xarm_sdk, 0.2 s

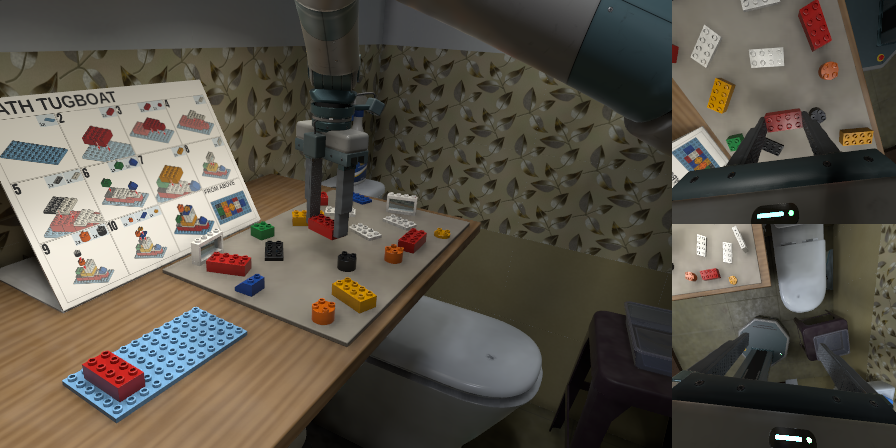R 406 -169 322, 0 0 -100, 0 -100 0, 128. L 614 283 62, 0 0 -100, -100 3 0, 62. Camera 32 829 385, 66 -65 -38, -68 -73 5
right.set_servo_cartesian([406.4, -168.9, 321.8, -180.0, 0.1, 0.0])
right.set_gripper_position(850)
left.set_servo_cartesian([613.9, 283.1, 62.4, -179.8, 0.1, -91.6])
left.set_gripper_position(415)

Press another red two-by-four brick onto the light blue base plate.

right.set_servo_cartesian([406.4, -167.9, 321.9, -180.0, 0.1, 0.0])
left.set_servo_cartesian([596.9, 345.6, 64.3, -179.9, 0.1, -89.0])
left.set_gripper_position(350)
